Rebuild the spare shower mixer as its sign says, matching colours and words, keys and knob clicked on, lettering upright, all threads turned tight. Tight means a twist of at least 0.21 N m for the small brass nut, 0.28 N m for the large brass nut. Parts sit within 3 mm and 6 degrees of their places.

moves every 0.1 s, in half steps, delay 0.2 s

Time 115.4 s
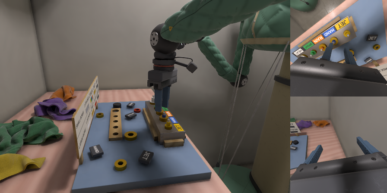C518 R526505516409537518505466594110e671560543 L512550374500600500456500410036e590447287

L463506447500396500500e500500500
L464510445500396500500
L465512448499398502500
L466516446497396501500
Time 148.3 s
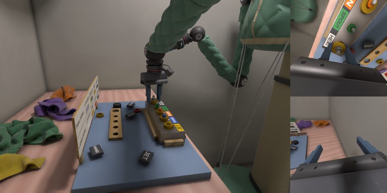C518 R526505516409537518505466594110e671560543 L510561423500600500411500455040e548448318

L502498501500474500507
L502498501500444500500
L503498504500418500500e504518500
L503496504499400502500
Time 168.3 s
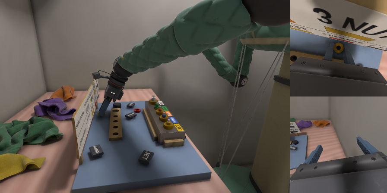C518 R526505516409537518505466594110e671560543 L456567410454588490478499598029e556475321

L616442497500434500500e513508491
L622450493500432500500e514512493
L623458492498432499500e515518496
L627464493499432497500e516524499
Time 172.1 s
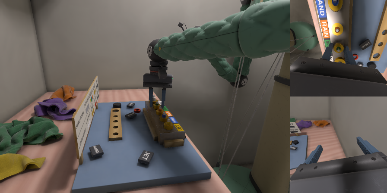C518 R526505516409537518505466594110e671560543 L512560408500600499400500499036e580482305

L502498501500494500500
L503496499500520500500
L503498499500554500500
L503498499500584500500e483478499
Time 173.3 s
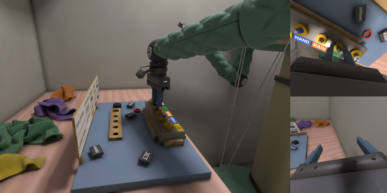C518 R526505516409537518505466594110e671560543 L512561407500600500491500600029e576474303

L501500503500616500500
L501500503500616500500
L501500503500616500500
L500500504500614500500e486482502
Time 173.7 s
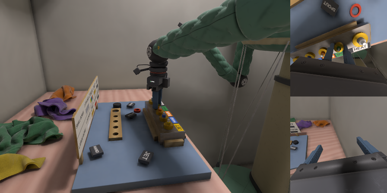C518 R526505516409537518505466594110e671560543 L512561407500600500569500572029e573469303

L502500505500616500500
L502500505500616500500
L502500505500618500500e482480505
L503500504500614500500
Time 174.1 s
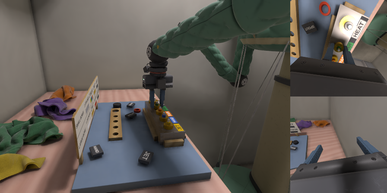C518 R526505516409537518505466594110e671560543 L512561407500600500600500506029e570465303

L505500504500618500500
L505500504500618500500
L505502504500614500500e484482506
L505502504500616500500
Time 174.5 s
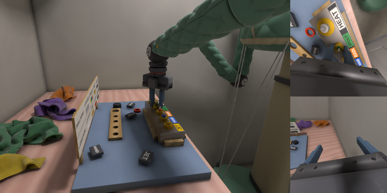C518 R526505516409537518505466594110e671560543 L512561407500600500563500422029e568461304

L505502504501616498500
L505502503501618498500
L505502503500614500500e486484507
L505502503500606500500
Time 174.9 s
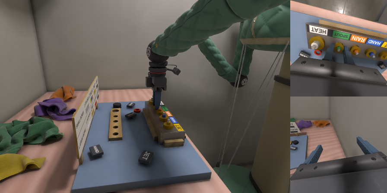C518 R526505516409537518505466594110e671560543 L512561408500600500493500400029e566457304

L506502501501598498500
L506502501500576500500
L504502500500550500500
L504502500501528498500
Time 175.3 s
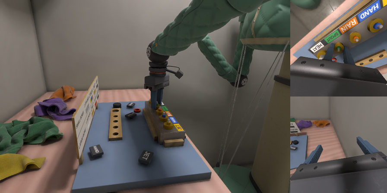C518 R526505516409537518505466594110e671560543 L512561408499600500424500435029e564454305

hold
hold
L504502500498490499510
L504502500498474499507
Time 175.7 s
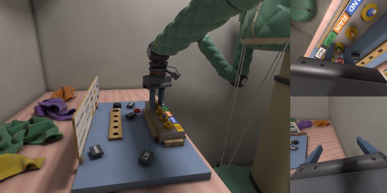C518 R526505516409537518505466594110e671560543 L512561408499600500416500445029e564454305

L504502500501446498500e499506502
L504500502500418500500
L504496502500398500500
L504496502500388500500
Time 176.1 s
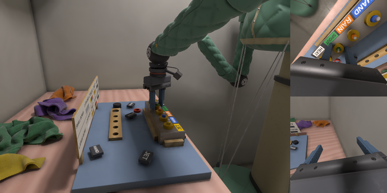C518 R526505516409537518505466594110e671560543 L512562407500600500443500418036e564455305

L502496501500388500500
L501496503500388500500e504514502
L502498501500384500500
L501496503497386501500
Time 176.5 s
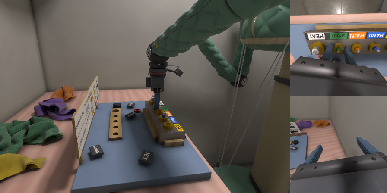C518 R526505516409537518505466594110e671560543 L512562408500600501523500403036e567459304

L504498502498388499500
L502496501500386500500
L502496501500386500500e508520502
L504496502499388502500
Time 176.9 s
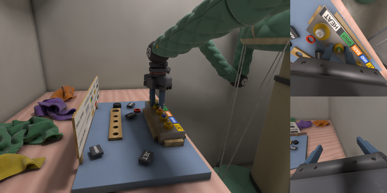C518 R526505516409537518505466594110e671560543 L512561408500600500583500445036e569464304

L502498501499388502500e505518503
L504498502500384500500
L501496503500388500500
L504498502500388500500
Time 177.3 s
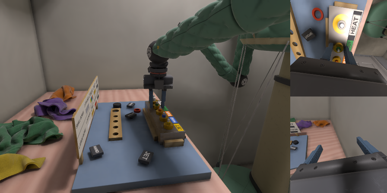C518 R526505516409537518505466594110e671560543 L512561407500600500596500527036e572467303

L502496501500386500500e507518503
L502496501500384500500
L501496503500388500500
L504498502500388500500e506520505
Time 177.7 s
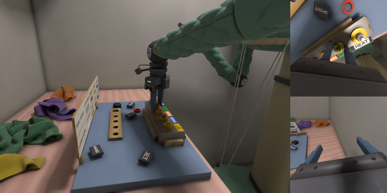C518 R526505516409537518505466594110e671560543 L512561407500600500543500590036e574471303

L504496502500386500500
L501496503500386500500
L501498503499386502500
L504498502499386502500e508524506
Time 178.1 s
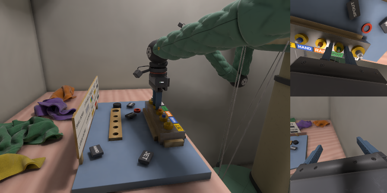C518 R526505516409537518505466594110e671560543 L512561407500600500462500592036e577476304

L504496502500388500500
L501496503500396500500
L502498501500408500500
L502496501500430500500e505512504
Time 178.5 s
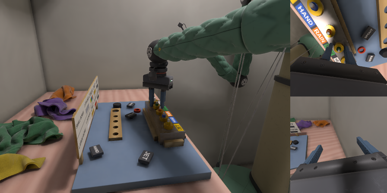C518 R526505516409537518505466594110e671560543 L512561407500600500405500532036e580481304

L502496501500454500486
L504496502499484502500
L504498502499514502500
L502498501500550500500
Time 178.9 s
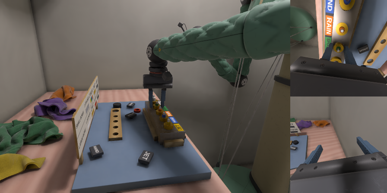C518 R526505516409537518505466594110e671560543 L512561408500600500401500488030e581483304

L502498501500580500500
L502498501500600500493e482478500
L502498501500608500500
L502498501500612500500
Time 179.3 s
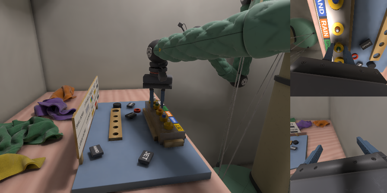C518 R526505516409537518505466594110e671560543 L512561408500600500405500530029e579479304

L502498501500616500500
L502498501500614500500e481478502
L502498501500614500500
L501498503500614500500
